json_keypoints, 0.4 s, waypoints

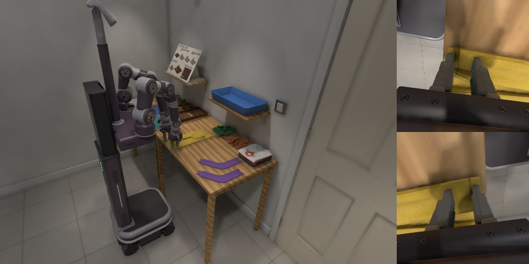R 314 -44 22, 0 14 -99, -100 -1 0, 30. L 307 66 23, -1 -14 -99, 100 1 -1, 29. Base. Camera -292 -1295 951, 47 72 -50, 84 -54 2
{"right": {"points": [314.2, -60.8, 140.8, 339.4, -43.4, 22.1, 289.2, -43.8, 22.0]}, "left": {"points": [307.9, 82.9, 142.0, 331.9, 66.7, 23.0, 282.8, 66.2, 23.3]}, "base": [0.0, 0.0, 0.000]}

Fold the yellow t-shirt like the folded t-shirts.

{"right": {"points": [314.6, -60.2, 136.9, 339.7, -42.8, 18.2, 289.6, -43.2, 18.1]}, "left": {"points": [308.1, 82.9, 138.4, 332.0, 66.6, 19.4, 282.9, 66.1, 19.7]}, "base": [-0.1, 0.0, 0.000]}
